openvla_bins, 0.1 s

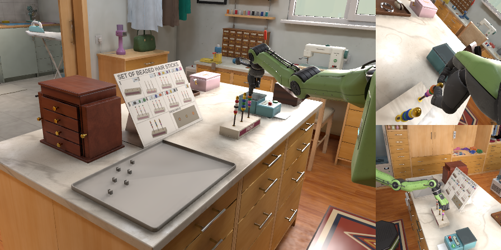R 279 -139 1495, -4 93 36, 18 -35 92, 2, tips 18 34 106, 18 57 108, 7 44 70, -10 40 62. Base. Camera 551, 4 -93 -36

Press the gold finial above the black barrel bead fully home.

130 128 127 128 129 128 0 128 128 128 128 128 128 128 128 127 128 129 128 128 128 128
